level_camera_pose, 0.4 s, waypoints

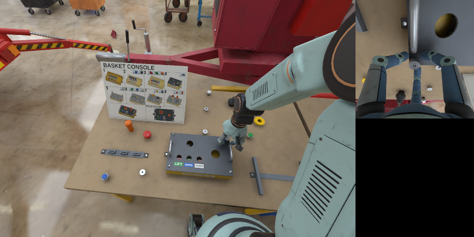R 229 621 314, 0 100 1, -83 0 56, 34, tips 0 -23 146, 20 12 146, -20 20 147. Base. Camera 701, 0 82 57, 100 0 0
R557655329500600501417500556034t500500500i500500500m500500500 B500500500

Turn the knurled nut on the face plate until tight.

R560656335500600500417500556030i499500500m500490499
